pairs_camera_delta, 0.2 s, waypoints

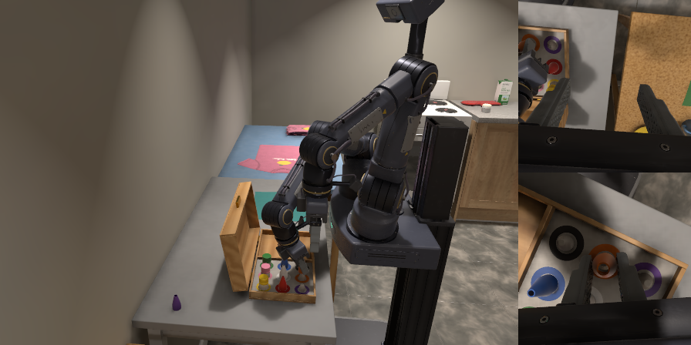R 132 292 1183, 37 78 51, 41 35 -84, 24. L 133 159 931, 0 92 38, -11 38 -92, 70. Base. Camera 783, 0 -92 -38

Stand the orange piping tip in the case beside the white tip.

R: position x=+0 y=+4 z=+3 grip=-6 | L: position x=+0 y=+0 z=+0 rotation rx=-0.1 ry=+0.0 rz=+0.0
